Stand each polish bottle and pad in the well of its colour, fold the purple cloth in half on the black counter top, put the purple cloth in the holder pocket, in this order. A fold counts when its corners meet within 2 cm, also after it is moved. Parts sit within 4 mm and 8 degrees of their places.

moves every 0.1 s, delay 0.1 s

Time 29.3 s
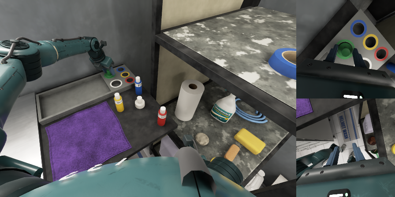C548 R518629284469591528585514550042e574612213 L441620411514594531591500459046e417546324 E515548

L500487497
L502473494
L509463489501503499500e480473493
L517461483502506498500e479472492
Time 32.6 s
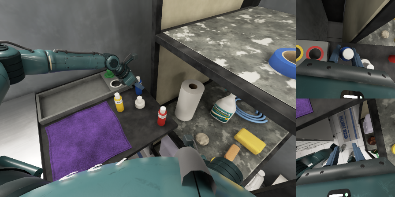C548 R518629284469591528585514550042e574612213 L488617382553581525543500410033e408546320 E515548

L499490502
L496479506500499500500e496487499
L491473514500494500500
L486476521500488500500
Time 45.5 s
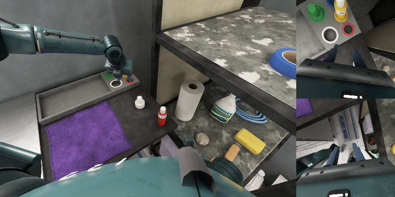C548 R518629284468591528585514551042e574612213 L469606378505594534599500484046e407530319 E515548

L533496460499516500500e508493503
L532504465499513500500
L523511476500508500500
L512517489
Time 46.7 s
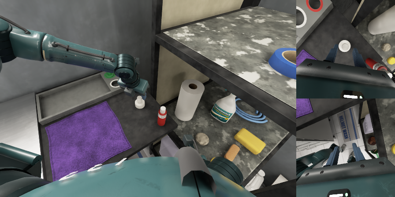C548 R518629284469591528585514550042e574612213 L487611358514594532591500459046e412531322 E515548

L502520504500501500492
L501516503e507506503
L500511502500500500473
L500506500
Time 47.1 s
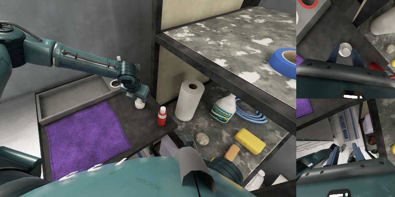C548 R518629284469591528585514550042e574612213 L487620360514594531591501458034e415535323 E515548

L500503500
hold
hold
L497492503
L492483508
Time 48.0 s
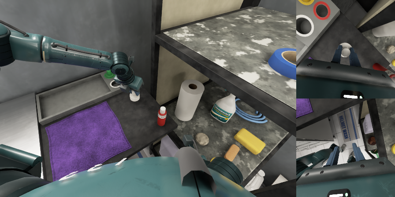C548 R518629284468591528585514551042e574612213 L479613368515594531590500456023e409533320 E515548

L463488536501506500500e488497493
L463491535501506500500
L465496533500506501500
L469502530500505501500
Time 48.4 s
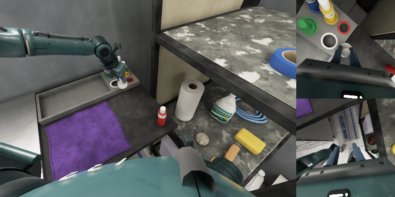C548 R518629284469591528585514551042e574612213 L463607383518594529585500447023e402532317 E515548

L480510520
L491514509
L497510503
L499505500
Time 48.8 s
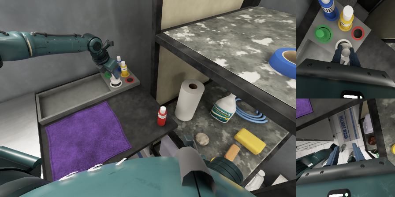C548 R518629284469591528585514550042e574612213 L453611392519594528583500444023e403536317 E515548

hold
hold
hold
L500501501
L500504502
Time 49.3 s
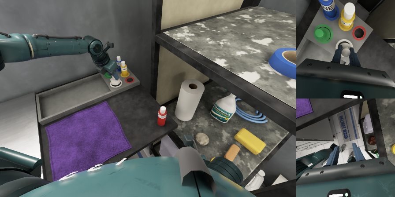C548 R518629284469591528585514550042e574612213 L453612392519594528583500444023e403536317 E515548

L500507502
L501509500
L501511499
L500512500
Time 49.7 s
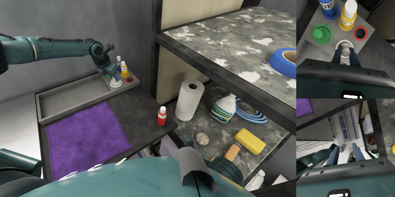C548 R518629284469591528585514550042e574612213 L453615392519594528583500444023e404538318 E515548

L500511500
L500508500
hold
hold
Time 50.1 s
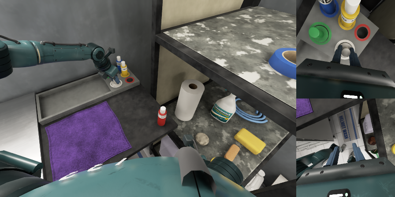C548 R518629284469591528585514550042e574612213 L453620392519594528583500444023e405540318 E515548

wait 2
L500501500500500500523
L500500500e501498501
Le501497501
Re500499500 L500499500
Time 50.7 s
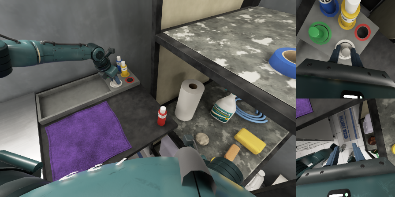C548 R518628284469591528585514551042e574612213 L453619392519594528583500444037e405540318 E515548

hold
hold
hold
hold
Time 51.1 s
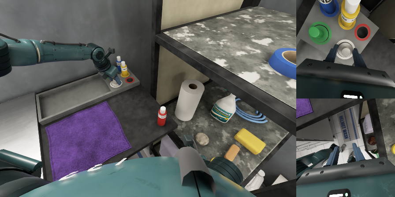C548 R518629284469591528585514550042e574612213 L453620392519594528583500444046e405539319 E515548

L500489498
L502477495
L509468488
L517465479
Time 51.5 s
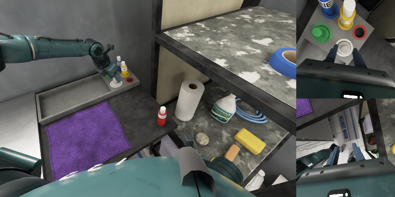C548 R518629284469591528585514551042e574612213 L454613391519594528583500444046e403537317 E515548

L523469472
L528476468500500500510
L531482467e501486499
L533485466e504488501
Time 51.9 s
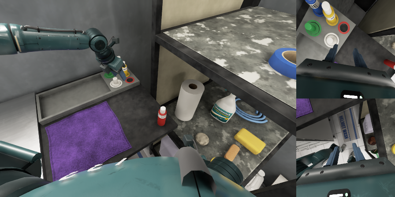C548 R518629284469591528585514551042e574612213 L463601380519594529583501444048e400530315 E515548

L534488465499501500500e509489504
L534490466e511489505
L535492466
L535493465
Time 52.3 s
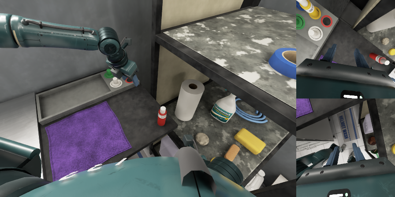C548 R518629284469591528585514551042e574612213 L480595363519594529582501443056e403524316 E515548

L535494465
L535495466e525491510
L535496465e528490510
L534498466e531493510
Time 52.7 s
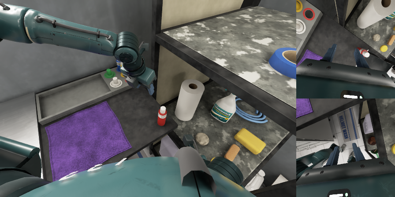C548 R518628284469591528585514550042e574612213 L496592348519594529582501443056e412521320 E515548

L532502469e532498510
L529507473e531500509
L520510482e523503506
L510512492e512506504
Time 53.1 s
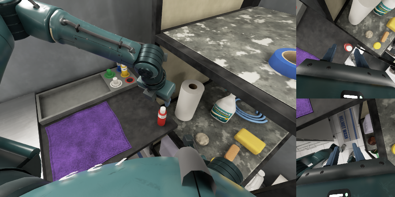C548 R518629284469591528585514550042e574612213 L510594335519594529582501443056e426519325 E515548

L503510498e505505502
L501505500
hold
hold
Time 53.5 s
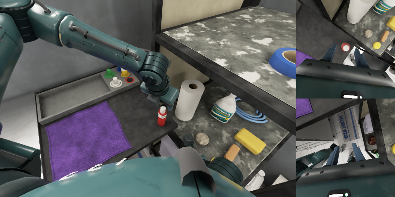C548 R518629284469591528585514550042e574612213 L511597334519594529582500443056e430521326 E515548

hold
L501509500
L503519501
L504528502
L504532503
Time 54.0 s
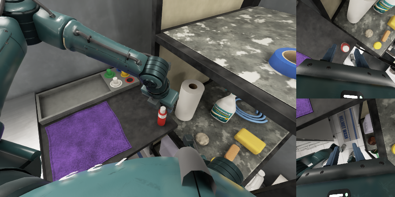C548 R518629284469591528585514550042e574612213 L512601334519594528582500443056e432523327 E515548

L503530502e510516503
L502525502500500500492
L501519502
L500513501500500500477
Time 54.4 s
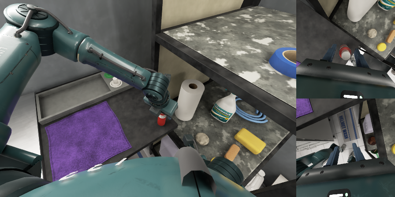C548 R518628284469591528585514550042e574612213 L513614335519594528582501443052e435530328 E515548

L500507500
hold
L500501500
hold
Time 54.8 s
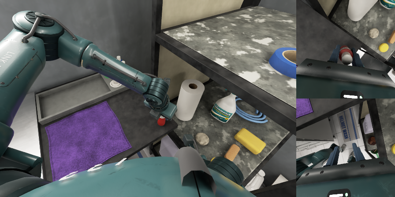C548 R518628284469591528585514551042e574612213 L514618336519594529582501443033e436533329 E515548

L500501500499500500496
hold
L500501500500500500500
hold
hold
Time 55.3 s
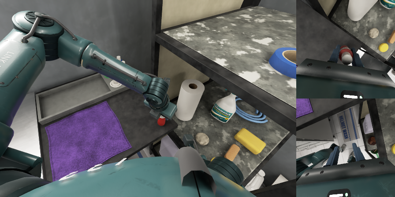C548 R518628284469591528585514550042e574612213 L514618336519594528582500443033e436533329 E515548

L496492503
L489483507500499500500
L476480514500496500500
L463483521500492500500e464487492
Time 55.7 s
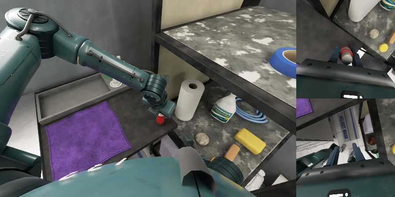C548 R518628284468591528585514550042e574612213 L511614337519594528583500444033e433531328 E515548

L456488526500489500500e460488489
L454491528500487500500e461492487
L456492531500485500500e466496487
L459491535500484500500e473497488
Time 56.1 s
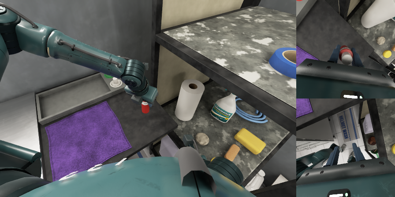C548 R518629284469591528585514551042e574612213 L495609346515594530589500455033e416527323 E515548

L465492540500485501500e483498492
L471492545500485501500e494500497
L479492549501485501500e504500502
L486492552501485500500e512502506
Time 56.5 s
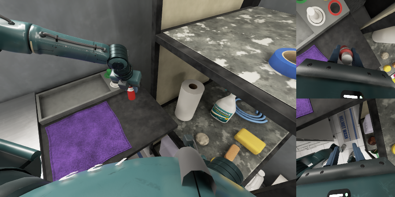C548 R518629284469591528585514550042e574612213 L477605365507594533598500480033e408526320 E515548

L491493553501485500500e522501510
L494495553501486501500
L495500550501489501500
L496507544501492500500
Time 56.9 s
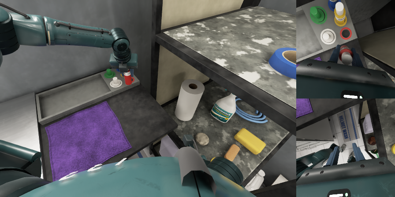C548 R518629284469591528585514550042e574612213 L472602385500594534600500500033e417527323 E515548

L498513529
L500516513
L501511504
L501505501
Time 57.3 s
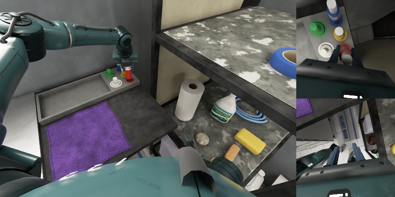C548 R518629284469591528585514550042e574612213 L470607401497594534600500510033e426534327 E515548

hold
hold
L500500499
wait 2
L501502499
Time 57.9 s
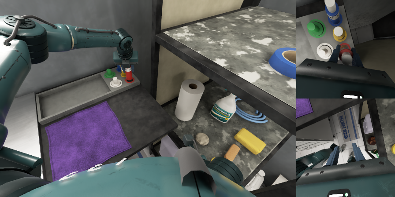C548 R518629284469591528585514550042e574612213 L470609401497594534600500509033e426535327 E515548

L501504498
L501506498
L500508499
L500511500
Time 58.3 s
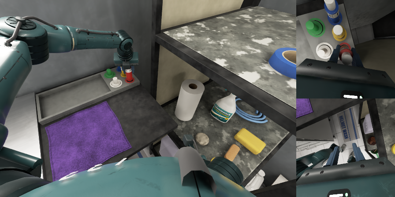C548 R518629284469591528585514550042e574612213 L470610401497594534600500509033e426535327 E515548

L500512500
L500511500
L500508500e504500502
Le504498501
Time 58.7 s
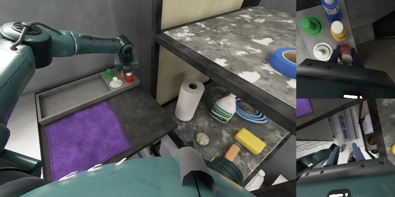C548 R518629284469591528585514550042e574612213 L470615400497594534600500509033e427538327 E515548

hold
hold
L500500500
L500500500500500500523
hold
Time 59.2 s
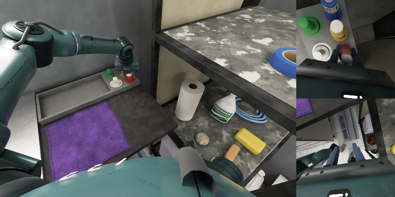C548 R518628284469591528585514550042e574612213 L470616401497594534600500509033e428537327 E515548

L500499500
hold
hold
hold
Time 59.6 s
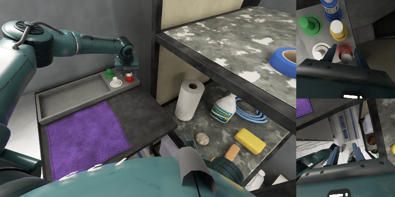C548 R518628284469591528585514550042e574612213 L470616401497594534600500509056e428537327 E515548

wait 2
L500490494
L500481486
L499481477500502500500
L498487470499505500500
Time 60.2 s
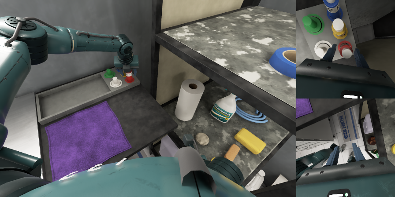C548 R518628284468591528585514550042e574612213 L470612398497594534600500509056e425534326 E515548

L498493473498511500500
L500496480498516501486
L501497484498518501500
L501498485498518501500e487496494
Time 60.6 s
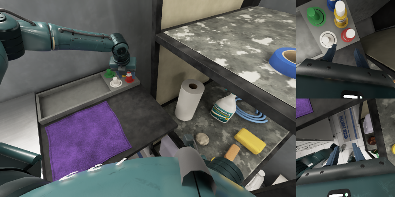C548 R518628284469591528585514551042e574612213 L470608387501594533600501494054e415530323 E515548

L500498484498519501500e487497494
L500499484498519501500e487499494
L500499484498518500500e488499494
L500500484498518500500
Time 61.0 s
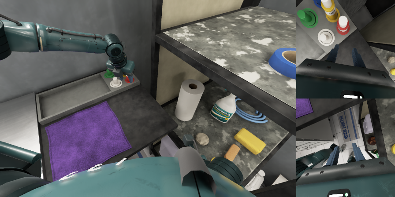C548 R518629284468591528585514550042e574612213 L470607381508595530595502469042e409529320 E515548

L500500484498518501500
L500500484498518501500
L500500484498518501500
L500501483498518501500
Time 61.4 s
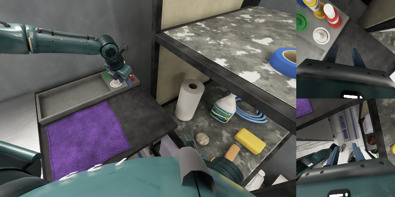C548 R518628284469591528585514551042e574612213 L470606373515596523580502441042e404529318 E515548

L500502484498518500500
L500502483498518500500e494498496
L499503478499516501500e491498494
L499505474499512501500e489502493
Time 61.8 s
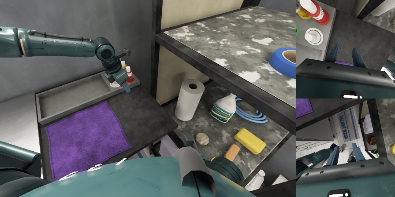C548 R518628284469591528585514550042e574612213 L470607365520597516561500421042e401530316 E515548

L498506476499506500500e491502494
L499505481
L499503490
hold
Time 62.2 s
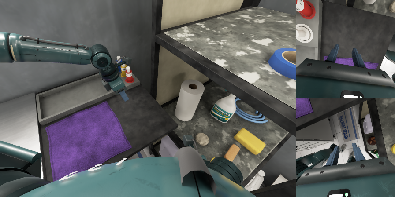C548 R518629284469591528585514550042e574612213 L470610355521597513551500414042e397531313 E515548

hold
L500500500 B499500501
B496500511
L500500499 B491501528
B485501545
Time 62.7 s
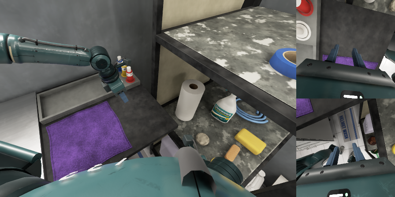C548 R518629284468591528585514550042e574612213 L470610354521597513552500414042e397531313 E515548

B481502555
B481502556
B483501549
B488501536
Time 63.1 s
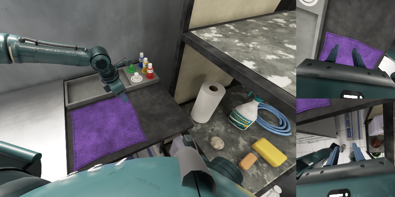C548 R518629284469591528585514551042e574612213 L470610354521597513552500414042e397531313 E515548

B495501518
B499501509
B498501515
B496502529
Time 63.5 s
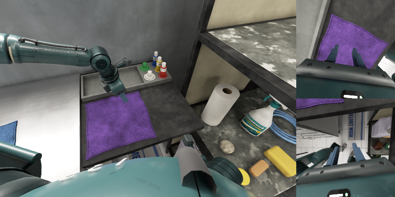C548 R518629284469591529585514550042e574612214 L470610354521597513552500414042e397531313 E515548

B494503543
B492504554
B491505563
B490506569
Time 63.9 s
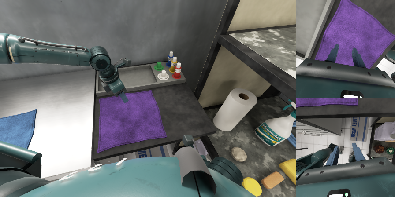C548 R518629284468591528585514550042e574612213 L470610354521597513552500414042e397531313 E515548

B489506572
B489505572
B490505570
B491505564
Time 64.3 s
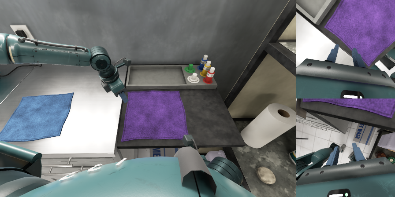C548 R518629284469591528585514550042e574612213 L470610354521597513552500414042e397531313 E515548

B492504556
B493503546
B495503535
B497502521
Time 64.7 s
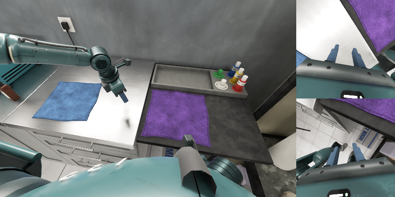C548 R518629284469591528585514550042e574612214 L470610354521597513552500414042e395531311 E515548

hold
hold
hold
hold
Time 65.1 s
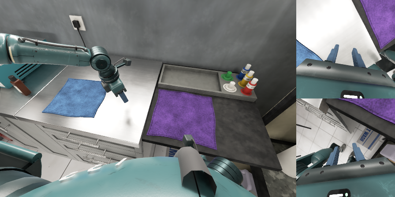C548 R518629284469591528585514550042e574612213 L470610354521597513552500414042e397531313 E515548

hold
R504495504503500493500 L503500499500502500500
R508489509506500487500 L507501499501504500500
R510487512508500485500 L509501499501505500500
